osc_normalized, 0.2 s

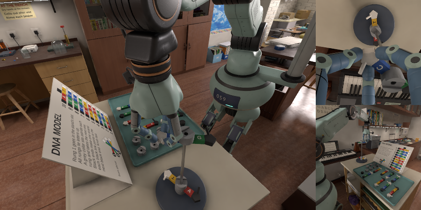R 607 116 266, -6 2 -100, -85 52 6, 19, tips 0 -17 146, 16 9 146, -15 8 146. Base. Camera 754 290 520, -51 -62 -60, -75 66 -5

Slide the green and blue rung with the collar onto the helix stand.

[0.000, 0.000, -0.076, 0.000, 0.000, 0.000, 0.94, 0.000, 0.000, 0.000, 0.000, 0.000, 0.000, 0.000, 0.000, 0.000, 0.000, 0.000, 0.000]
